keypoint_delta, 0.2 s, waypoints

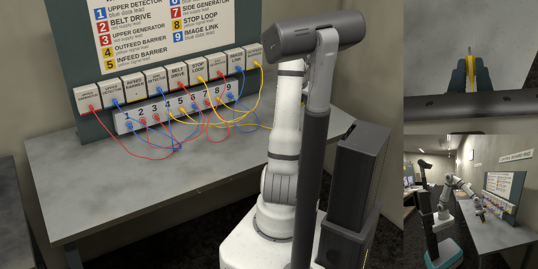R 372 816 1479, 29 86 41, 81 0 -59, 13. Base. Camera 936, -3 54 84, 100 6 0

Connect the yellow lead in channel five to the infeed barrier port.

R455491472500502494481502513 B500500500
